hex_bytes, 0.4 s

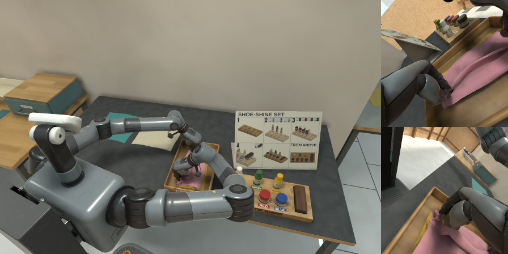R -79 954 716, -3 100 1, -97 -3 26, 0, tips 17 38 123, 24 54 125, 6 52 124, -14 43 56. L -8 955 898, 2 100 -1, -96 2 27, 0, tips 17 -33 123, 23 -47 124, 6 -44 123, -14 -43 56. Base. Camera 994, -2 66 75, 100 3 0

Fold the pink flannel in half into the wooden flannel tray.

7FD86288F800800800FFF800800800800800800800800800800800800804869882800800800FFF800800800800800800800800800800800800800800800
